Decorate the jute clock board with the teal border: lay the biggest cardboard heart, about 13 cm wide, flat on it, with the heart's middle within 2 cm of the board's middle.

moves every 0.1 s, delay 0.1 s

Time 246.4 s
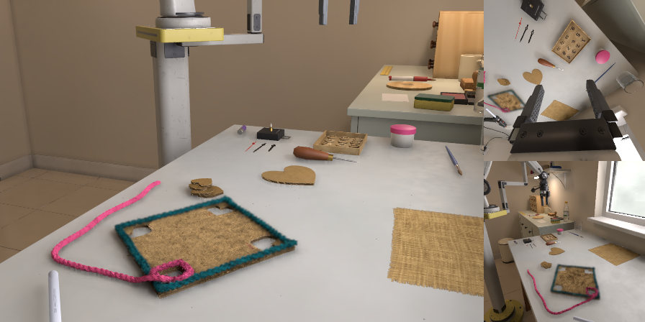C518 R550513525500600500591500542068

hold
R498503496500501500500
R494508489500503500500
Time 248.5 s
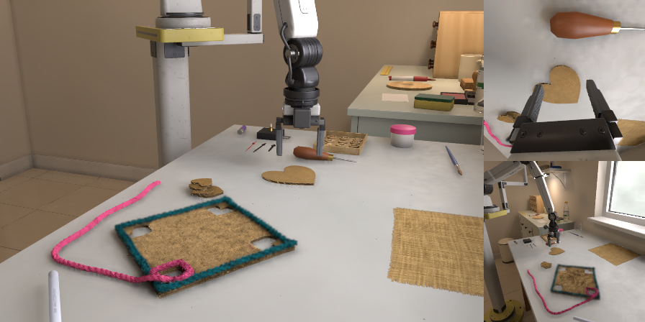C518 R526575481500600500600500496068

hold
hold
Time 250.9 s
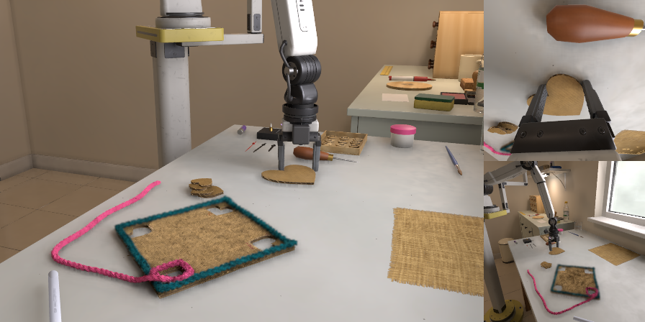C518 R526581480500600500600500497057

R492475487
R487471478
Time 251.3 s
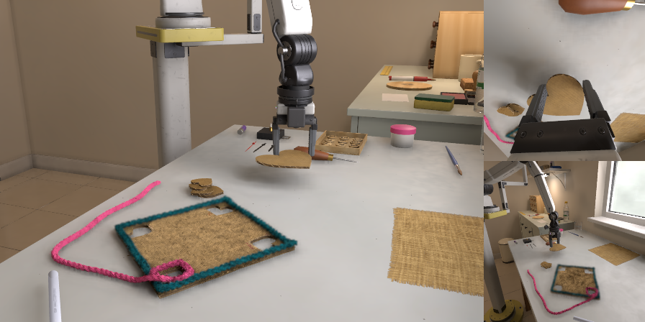C518 R521569471500600500600500497057

R475482457
R474487456
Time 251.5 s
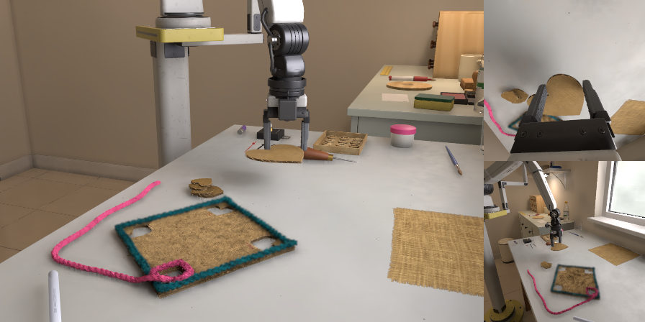C518 R515565462500600500600500497057

R473491455
R473495455
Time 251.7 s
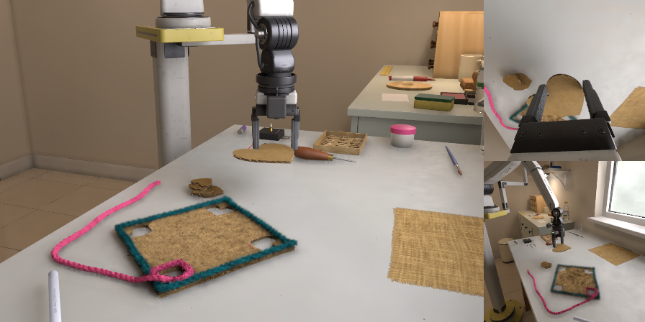C518 R510563453500600500600500497057

R473498454
R473501454
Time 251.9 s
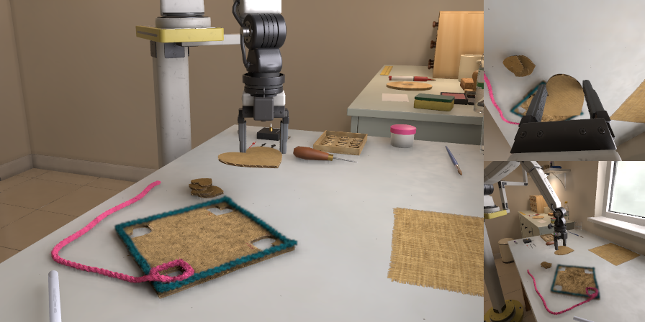C518 R504563443500600500600500497057

R473503455
R473507455
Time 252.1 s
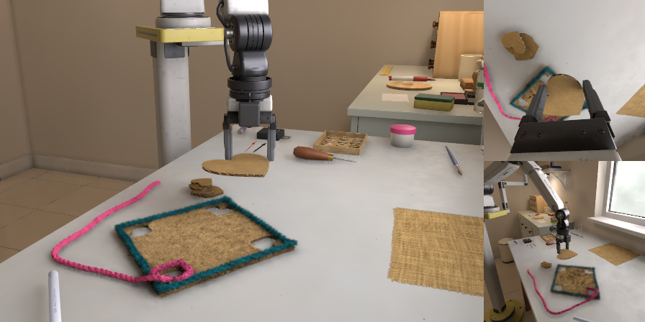C518 R498563433500600500600500497057

R474512456
R477517461
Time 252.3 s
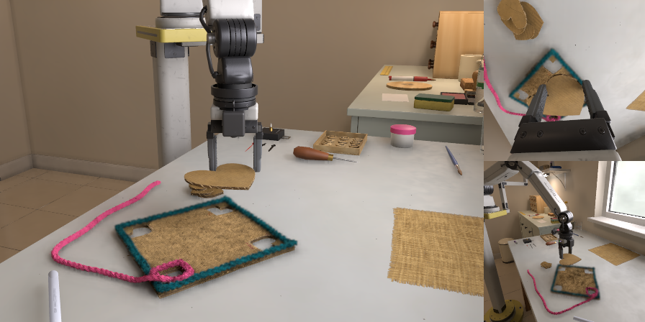C518 R492566423500600500600500497057

R482521469
R488520479
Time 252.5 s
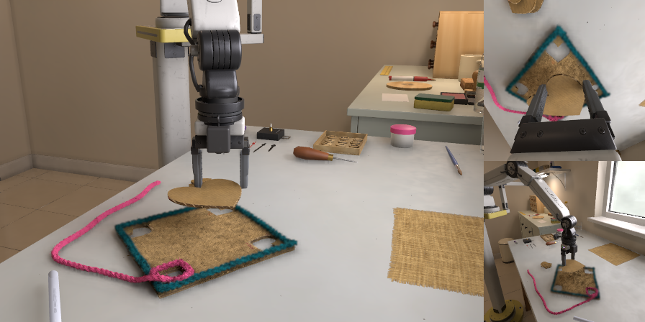C518 R488570416500600501600500497057

R494516489
R498510496
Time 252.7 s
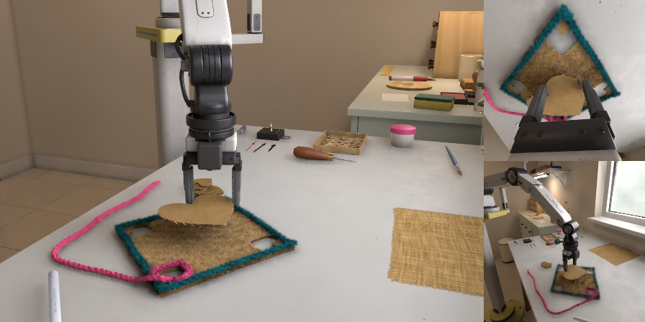C518 R487574414500600500600500497057

R500505499
hold
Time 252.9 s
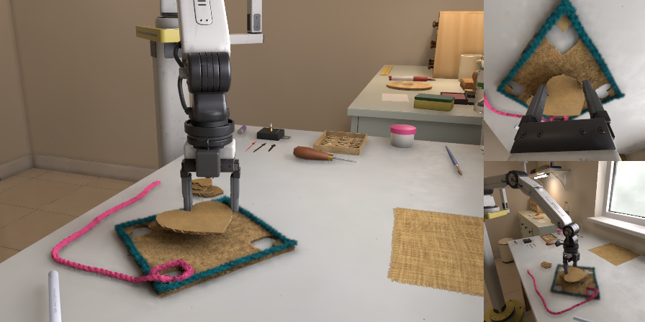C518 R487575413500600500600500497057

hold
hold
R500505500
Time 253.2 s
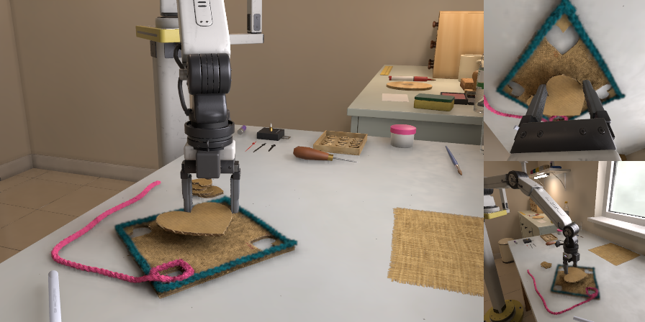C518 R487575413500600500600500497057

R500510500
R500512500
